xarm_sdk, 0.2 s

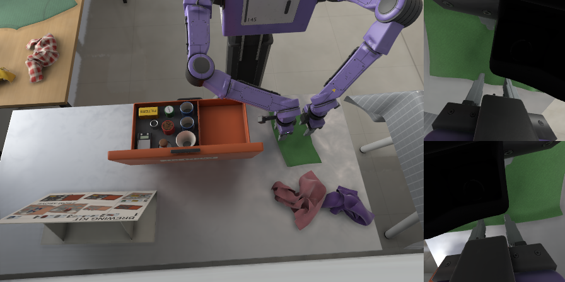R 466 51 29, -2 7 -100, 99 14 -1, 44. L 453 161 31, 1 -3 -100, -99 -14 -1, 43. Base. Camera 958 -258 1111, -40 2 -92, 7 100 -1
right.set_servo_cartesian([466.4, 50.8, 29.2, -179.7, -4.2, 98.3])
right.set_gripper_position(393)
left.set_servo_cartesian([453.2, 160.8, 30.8, -179.5, -1.8, -81.8])
left.set_gripper_position(393)
base.move(0.0, 0.0, 0.0)

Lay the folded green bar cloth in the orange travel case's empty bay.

right.set_servo_cartesian([465.5, 50.9, 18.4, -179.6, -3.5, 98.2])
left.set_servo_cartesian([454.8, 165.6, 20.2, -179.6, -2.5, -81.9])
